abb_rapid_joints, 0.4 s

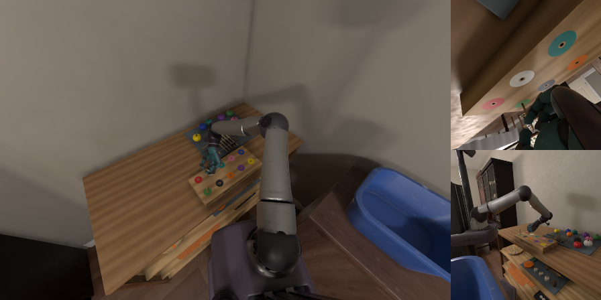R joints 13 70 45 72 -9 98 98, 426 194 108, -72 68 -14, -41 -57 -71, 1, tips 18 35 105, 18 58 107, 6 43 72, -10 40 65, -21 39 59. Torso joints 639. Base. Head -8 50. Camera 19 143 760, 63 -9 -77, -14 -99 0
MoveAbsJ [13.5,69.9,44.9,72.4,-8.7,98.4,98.1], vmax, fine, tool0;
g_MoveTo 0.6;
Set_thumb [17.8,35.2,105.2];
Set_index [18.4,58.2,107.2];
Set_middle [6.0,43.3,72.5];
Set_ring [-9.5,40.2,64.9];
Set_little [-21.3,39.2,58.6];
Set_torso [638.8];
Set_base [0.0,0.0,0.0];
Set_head [-8.1,50.2];

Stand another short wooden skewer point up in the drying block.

MoveAbsJ [15.6,74.5,53.0,65.1,-15.0,99.9,73.2], vmax, fine, tool0;
g_MoveTo 0.9;
Set_thumb [17.8,35.1,105.8];
Set_index [18.4,59.2,108.2];
Set_middle [6.0,43.6,74.5];
Set_ring [-9.5,40.2,65.9];
Set_little [-21.2,39.8,59.3];
Set_base [-0.1,0.0,0.0];
